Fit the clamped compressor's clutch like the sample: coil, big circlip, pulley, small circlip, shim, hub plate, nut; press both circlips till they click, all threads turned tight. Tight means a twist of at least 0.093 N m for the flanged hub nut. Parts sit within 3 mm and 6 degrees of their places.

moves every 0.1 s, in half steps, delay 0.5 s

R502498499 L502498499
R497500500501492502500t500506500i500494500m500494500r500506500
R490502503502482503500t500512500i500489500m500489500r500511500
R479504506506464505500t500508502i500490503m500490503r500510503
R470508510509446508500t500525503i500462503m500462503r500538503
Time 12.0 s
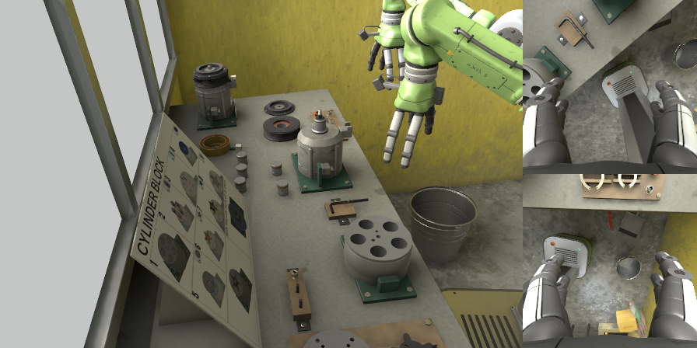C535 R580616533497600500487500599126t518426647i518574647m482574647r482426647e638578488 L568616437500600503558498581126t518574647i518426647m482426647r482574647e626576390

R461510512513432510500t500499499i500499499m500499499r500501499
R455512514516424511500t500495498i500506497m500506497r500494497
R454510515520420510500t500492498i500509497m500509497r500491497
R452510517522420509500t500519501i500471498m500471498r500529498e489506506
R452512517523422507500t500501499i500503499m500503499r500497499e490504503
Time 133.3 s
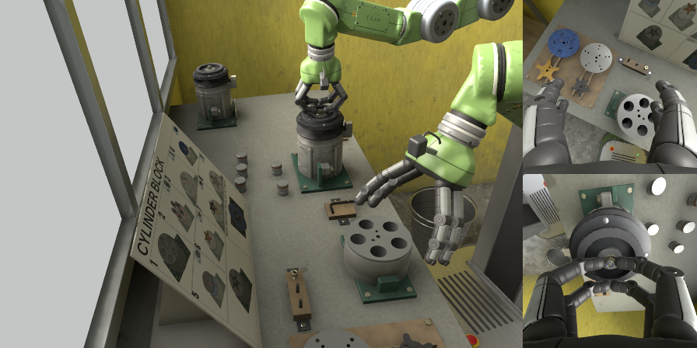C535 R525613480498598517401500488014t519485630i518515631m482508629r482492630e594569500 L542607364451584476452497588126t518574647i518426647m482426647r482574647e634591410

R498498484500380500500
R502498485500380500500
R506498484498382501500
R510500485500382500500
R513498488500380500500e491496505
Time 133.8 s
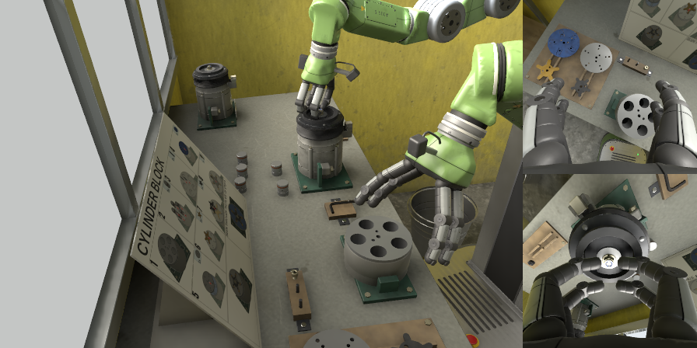C535 R521613477484599507464500407019t519482630i518517631m482516630r482484630e599570503 L542607364451584476452497588126t518574647i518426647m482426647r482574647e634591410

R514498492500380500500
R517498493500380500500e482492501
R517498495500380500500e481484499
R519502501500380500500
R520498505500380500500
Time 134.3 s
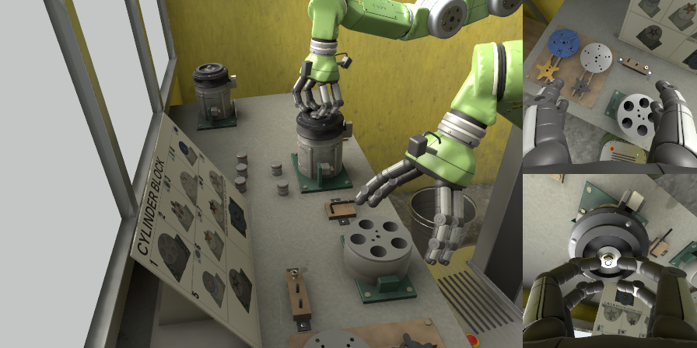C535 R522613472487599489565500424018t519482630i518517631m482517631r482483630e600568505 L542607364451584476452497588126t518574647i518426647m482426647r482574647e634591410

R519498507500380500500e477482492
R517498510500380500500
R514500513500380500500e480480489
R511496516500380500500e482478488
R509498516500380500500e486486487 Le500496500
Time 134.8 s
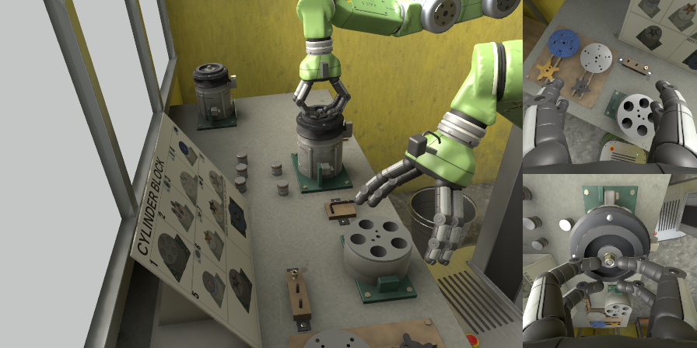C535 R526613471504599483598500522018t519482630i518517631m482517631r482483630e597565506 L542607364451584476452497588126t518574647i518426647m482426647r482574647e634591410

R505500517500380500500
R501500518500380500500e495494489
R497498518500380500500e497500490
R494498516500388500500e502504491
R496496509500428500500e503500495
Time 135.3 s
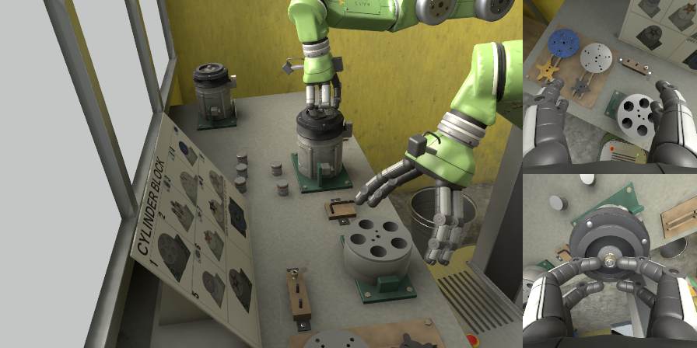C535 R530613475517599497516500599018t519482630i518517631m482517631r482483630e592558503 L542607364451584476452497588126t518574647i518426647m482426647r482574647e634591410

hold
R501498502500496500500
hold
R502500501t500503500i500497500m500497500r500502500
R502500501500502500500t500505500i500495500m500495500r500504500
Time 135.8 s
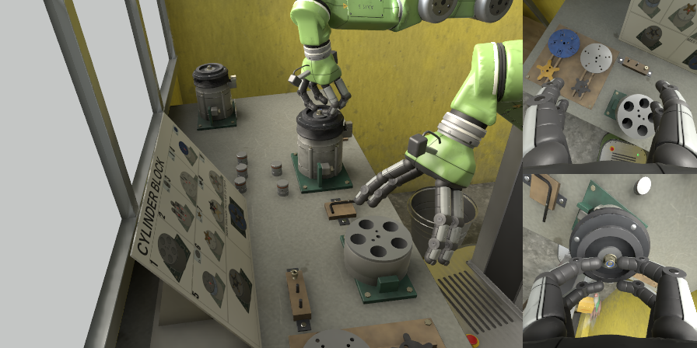C535 R529613479512599512431500573018t519482630i518517631m482517631r482483630e592557501 L542607364451584476452497588126t518574647i518426647m482426647r482574647e633592410

R502498501500504500500i500495500m500495500r500504500
R502498501500506500500t500504500i500499500m500495500r500504500
Rt500503500m500495500r500504500
R504500501500504500500t500498500i500501499m500495500r500504500
R504500501500506500500m500495500r500505500
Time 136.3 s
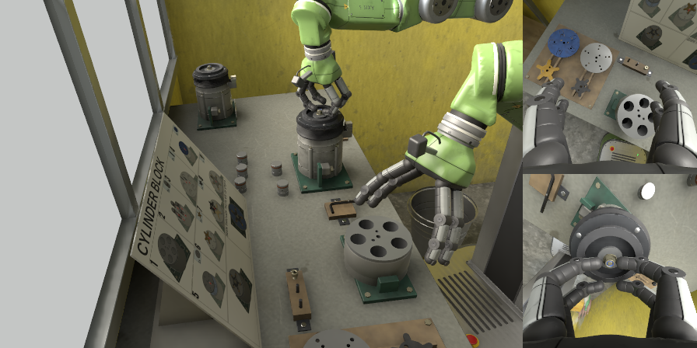C535 R528613479512598512428500569015t519484630i518516631m482516631r482484630e592557501 L542607364451584476452497588126t518574647i518426647m482426647r482574647e633592410

R504500499500512500500m500495500
R504498499500518500500r500505500
R503498497500532500500t500503499i500497499m500497498r500502499
R505498495500550500500t500507497i500491496m500492494r500508495
R506500490501576502500t500510495i500486492m500487490r500513491e495510504
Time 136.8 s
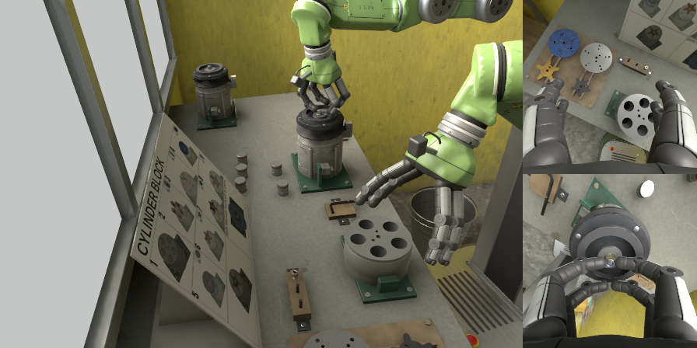C535 R529613479513598512431500572012t519487631i518515631m482508631r482490630e592557501 L542607364451584476452497588126t518574647i518426647m482426647r482574647e633592410

R507500488501600502500t500509495i500486492m500486490r500513491
R506500486500612500500m500486491r500513492e498518509
R502500485498614501500t499508496e500522508 Le504486501
R498500484498614501500e505524509
R496502485500616500500e506538509 Le500496500
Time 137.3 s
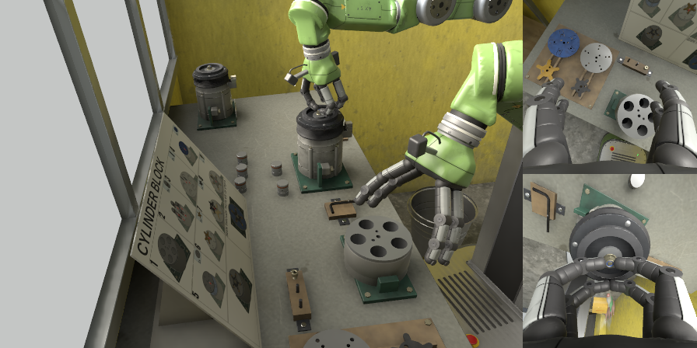C535 R529613477516598508456500590008t519489629i518513630m482505630r482493630e591559501 L542607364451584476452497588126t518574647i518426647m482426647r482574647e633592410

R494502487500616500500
R491502488500616500500
R489502491498614501500
R488502495498614501500
R487502497498616501500
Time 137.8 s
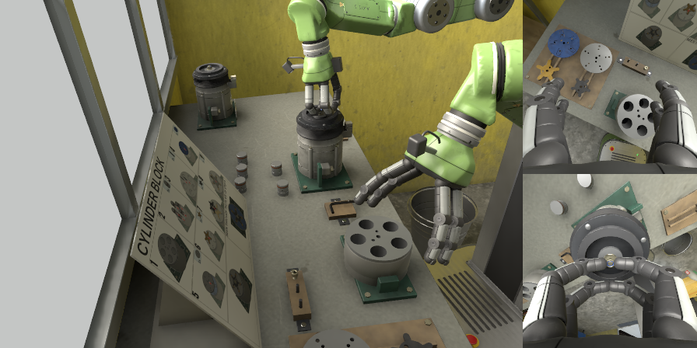C535 R529613473514599491552500585007t518489630i518513630m482504630r482494629e592563503 L542608365451584476452497588126t518574647i518426647m482426647r482574647e634590410

R485502500499616498500
R486502504499616498500
R489502505500614500500
R490502509501614502500
R492502510500616500500
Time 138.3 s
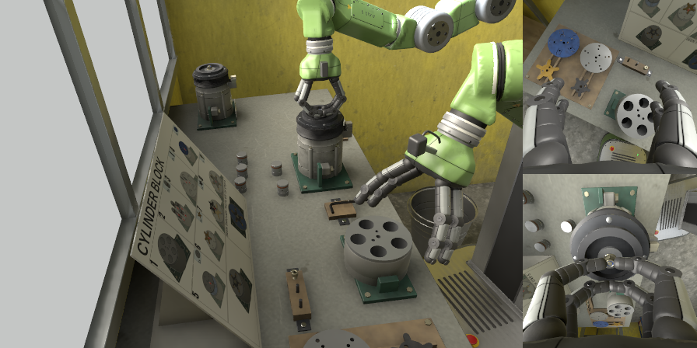C535 R525613471499598483600501498007t518489630i518513630m482504630r482494629e594576505 L542607365451584476452497588126t518574647i518426647m482426647r482574647e634591410

R495502514500616500500
R498502515500616500500
R500500515500616500500e495496489
R504500515501616502500e495480491 Le500498500
R508500514501616502500
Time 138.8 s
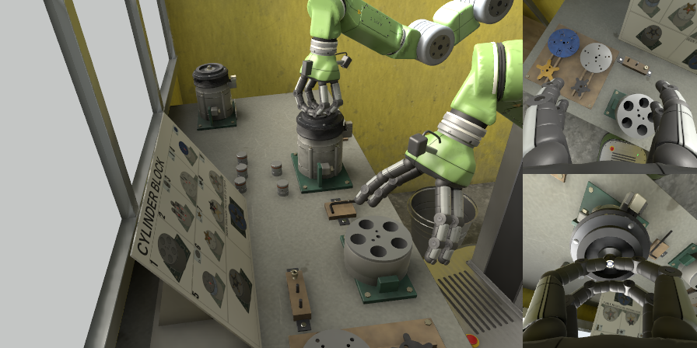C535 R521613474485598492549500413007t518489630i518513630m482504630r482494629e596584504 L542607365451584476452497588126t518574647i518426647m482426647r482574647e634591410

R510502514500616500500
R513502511500616500500i499487493
R515500508500614500500
R516500506500614500500t501509494i499487493
R518502504500616500500
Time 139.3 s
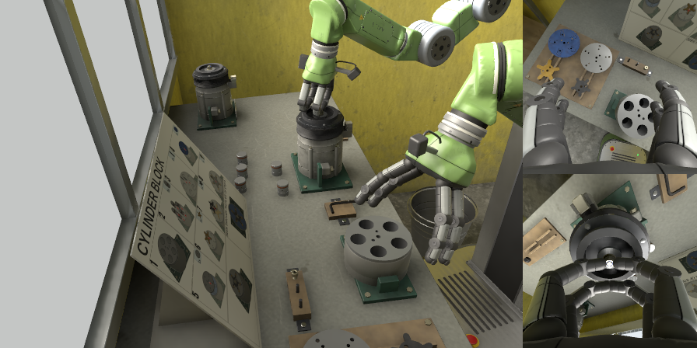C535 R522613478486598510440500420007t518488630i518512630m482504630r482494629e594583501 L542607364451584476452497588126t518574647i518426647m482426647r482574647e634590410

R518502499502616499500i499487493
R517502495502608499500t500509495i499487493
R512502497500570500500i499487493
R506502498500528500500i499487493
Ri499487493
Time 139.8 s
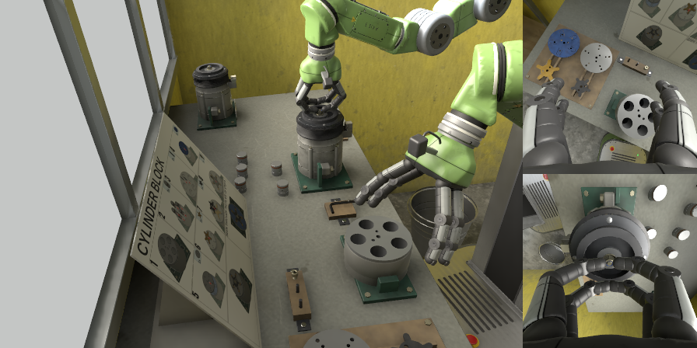C535 R525613480500599517400500500007t519488630i518512630m482504630r482494629e592576500 L542607364451584476452497588126t518574647i518426647m482426647r482574647e634591410

Ri499487493
R502502501500496500500t500507496i499490495m500490494r500510494
R502502501500488500500t500502499i500496498m500496498r500504498
R501502504500474500500t500499500i500501500m500501500r500499500
R495502505502440499500t500498500
